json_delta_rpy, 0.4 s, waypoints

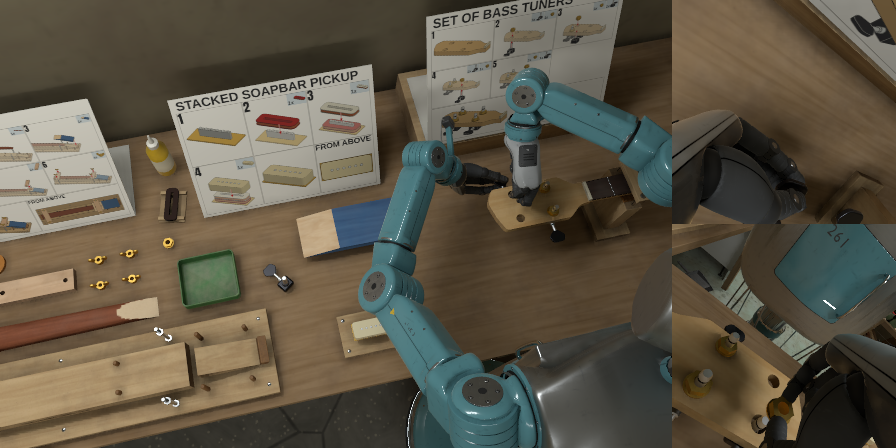R 458 -14 185, 0 0 -100, -99 15 0, 8, tips 18 30 107, 18 62 108, 6 44 64. L 507 -15 119, -24 -96 -12, -1 -12 99, 0, tips 15 -39 124, 24 -54 125, 7 -54 125. Base. Camera 51 449 1273, 35 -8 -93, -22 -98 0

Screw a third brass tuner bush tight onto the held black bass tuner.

{"right": {"position": {"x": -0.7, "y": 1.3, "z": 1.1}, "rotation": {"roll": 0.0, "pitch": 0.0, "yaw": -0.1}, "grip": 0.00, "thumb": {"thumb_x": 0.0, "thumb_y": 6.0, "thumb_z": -3.2}, "index": {"index_x": 1.4, "index_y": -7.9, "index_z": -3.8}, "middle": {"middle_x": 0.0, "middle_y": 0.0, "middle_z": -0.1}}, "left": {"position": {"x": -0.6, "y": 1.5, "z": 2.8}, "rotation": {"roll": -0.1, "pitch": 0.1, "yaw": 0.0}, "thumb": {"thumb_x": 2.0, "thumb_y": -14.8, "thumb_z": -5.4}, "index": {"index_x": -1.8, "index_y": 6.8, "index_z": -2.9}, "middle": {"middle_x": -0.9, "middle_y": 8.5, "middle_z": -4.3}}}
